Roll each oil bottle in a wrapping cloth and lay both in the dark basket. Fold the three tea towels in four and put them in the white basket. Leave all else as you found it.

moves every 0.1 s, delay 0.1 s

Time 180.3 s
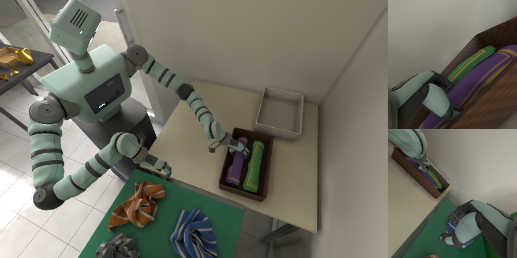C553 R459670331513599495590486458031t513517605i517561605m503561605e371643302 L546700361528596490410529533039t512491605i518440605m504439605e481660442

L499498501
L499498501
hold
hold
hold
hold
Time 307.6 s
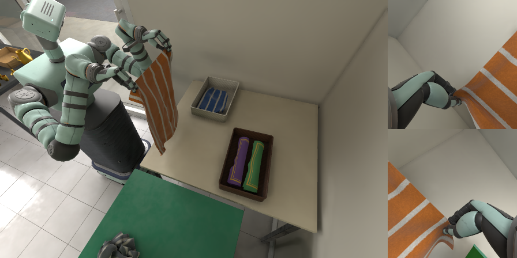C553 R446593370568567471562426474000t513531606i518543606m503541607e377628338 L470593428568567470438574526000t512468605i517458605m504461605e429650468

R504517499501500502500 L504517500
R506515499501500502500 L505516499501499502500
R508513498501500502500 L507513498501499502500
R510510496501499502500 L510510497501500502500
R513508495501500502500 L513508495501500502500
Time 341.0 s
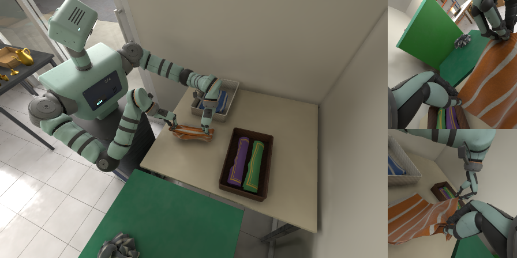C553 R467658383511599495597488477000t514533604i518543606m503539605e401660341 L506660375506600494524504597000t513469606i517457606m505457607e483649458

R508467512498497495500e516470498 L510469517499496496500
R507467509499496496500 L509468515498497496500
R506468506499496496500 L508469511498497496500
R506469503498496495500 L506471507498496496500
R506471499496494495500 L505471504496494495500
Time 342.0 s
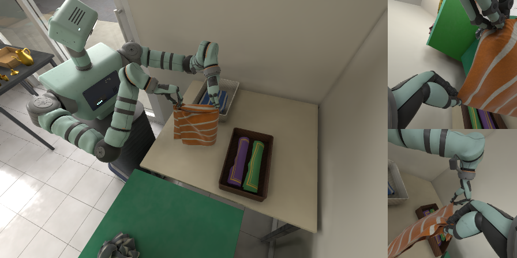C553 R478626385531594487595469502000t514533604i518543606m503539605e412637340 L517629384526595485502515599000t513469606i517457606m505457607e489635466

R511474485494490494500 L508474498494491494500e500495493
R511475483495491494500 L509475498494491494500
R511475481495491493500 L509475497494491494500
R511476478494491494500 L509475496494491494500
R512476475494491494500 L510476495494490494500
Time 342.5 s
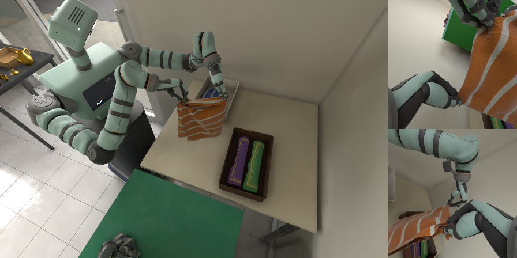C553 R485613375543589483589461523000t514533604i518543606m503539605e410631335 L523615382539590480488527595000t513469606i517457606m505457607e489631465

R511478475494491494500 L510478495494491495500
R505486484 L505486498497495496500
R500495495499498498500
hold
L499498500
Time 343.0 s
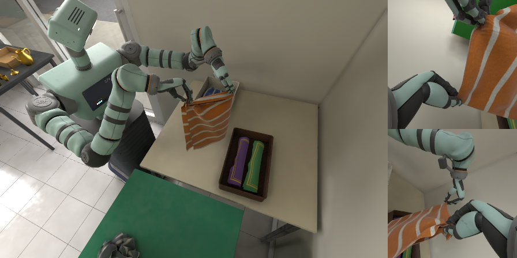C553 R490606367551584482583457534000t514533604i518543606m503539605e408628331 L527608380547586478480534592000t513469606i517457606m505457607e489628462

hold
hold
L498499500
hold
hold
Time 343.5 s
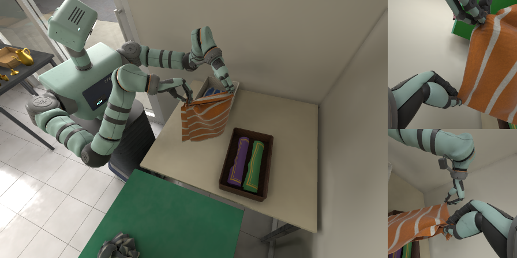C553 R490606367551584482583457534000t514533604i518543606m503539605e408628331 L527608380547586478480534592000t513469606i517457606m505457607e489628462

hold
R497499500
hold
R498498500
hold
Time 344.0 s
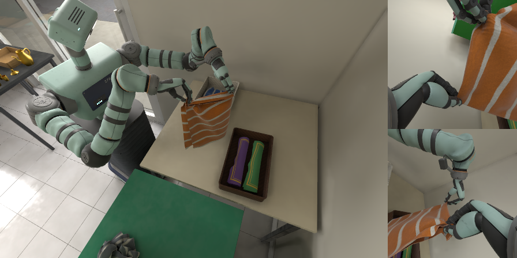C553 R489606367551584482583457534000t514533604i518543606m503539605e408628331 L527608380547586478480534592000t513469606i517457606m505457607e489628462

hold
hold
B500500506
B500499517
B501498531
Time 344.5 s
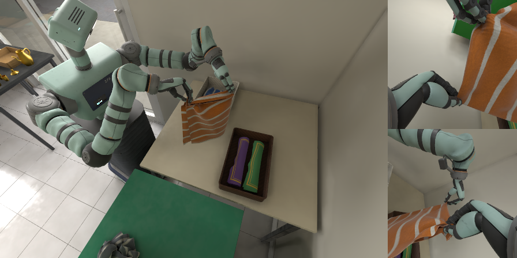C553 R490606369551584483583457535000t514533604i518543606m503539605e409628331 L528608382547586479479534592000t513469606i517457606m505457607e489628463

B501497543
B501497553
B500497562
B501496569
B501496572
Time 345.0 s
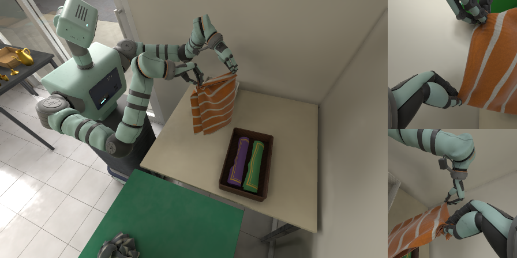C553 R501606393553584493575457551000t514533604i518543605m503539605e426628340 L535609414550586489462534586000t513469606i517457606m505457607e482628483

B501496574
B501496573
B501496570
B501496564
B501497556
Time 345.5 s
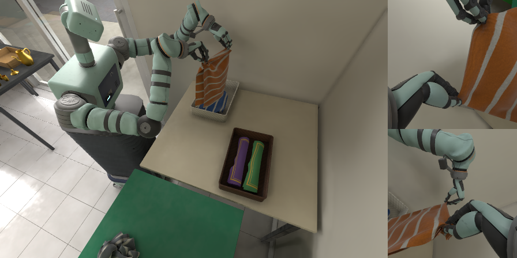C553 R507606431553584508558457569000t514533604i518542605m503539605e449628359 L534609460551586502440534572000t513469606i517457606m505457607e464628512

R498498498500500500500 B500498546
B500498534
B500498522
hold
hold
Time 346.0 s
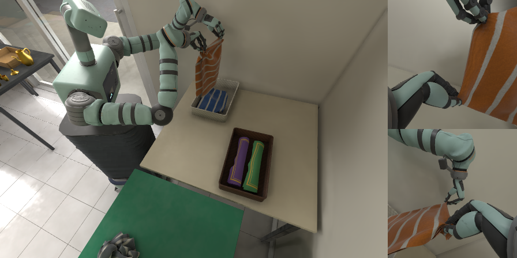C553 R505606450552584515548457577000t514533604i518542605m503539605e460628372 L529608483551586509430534563000t513469606i517457606m505457607e450628526

hold
hold
hold
hold
hold
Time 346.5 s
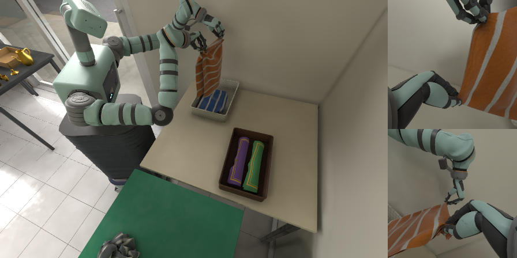C553 R506606449552584515548457576000t514533604i518542605m503539605e460628372 L529608482551586509431534563000t513469606i517457606m505457607e450628526

hold
hold
hold
hold
hold
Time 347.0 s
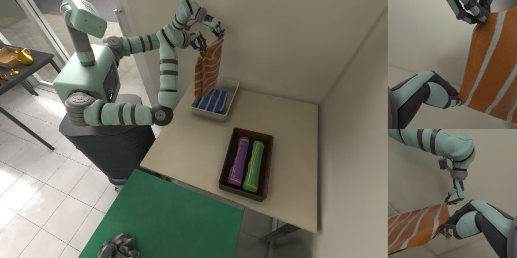C553 R506606449552584515548457576000t514533604i518542605m503539605e460628372 L529608482551586510431534563000t513469606i517457606m505457607e450628526

hold
hold
hold
hold
hold
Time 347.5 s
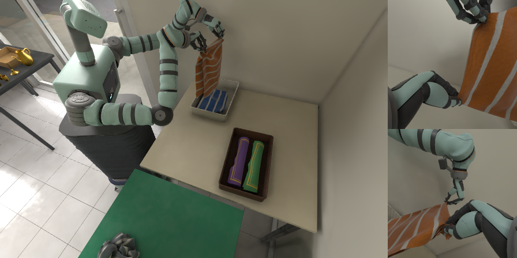C553 R506606449552584515548457576000t514533604i518542605m503539605e460628372 L529608482551586510431534563000t513469606i517457606m505457607e450628526

hold
hold
hold
hold
hold
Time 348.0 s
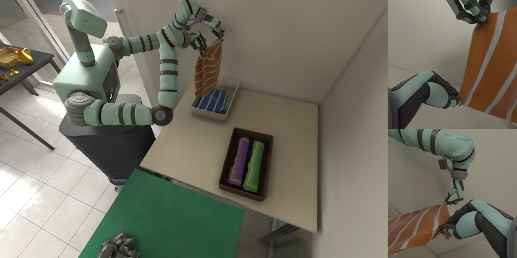C553 R506606449552584515548457576000t514533604i518542605m503539605e460628372 L529608482551586510431534563000t513469606i517457606m505457607e450628526

hold
hold
hold
hold
hold
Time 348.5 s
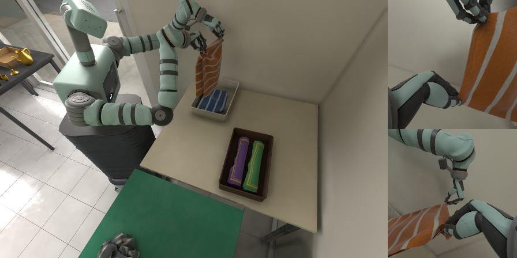C553 R506606449552584515548457576000t514533604i518542605m503539605e460628372 L529608482551586510431534563000t513469606i517457606m505457607e450628526

hold
hold
hold
hold
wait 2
R509511502498499499500 L507511504498499499500
